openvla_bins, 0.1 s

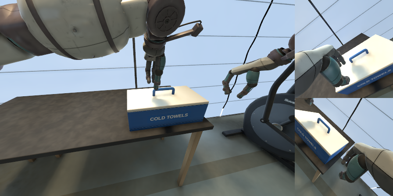R 421 -27 477, 1 88 47, -48 -41 77, 29, tips 21 33 153, 30 83 155, 6 83 155. L 30 -70 432, 0 85 52, 19 51 -84, 50, tips 21 -23 153, 30 -93 155, 6 -93 155. Base. Head -11 29. Camera 406, 0 -88 -48

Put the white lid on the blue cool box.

128 128 128 128 128 128 63 128 128 128 128 128 128 128 128 128 122 132 121 127 129 128 107 128 128 128 128 128 128 128 128 128 128 128 128 128 128
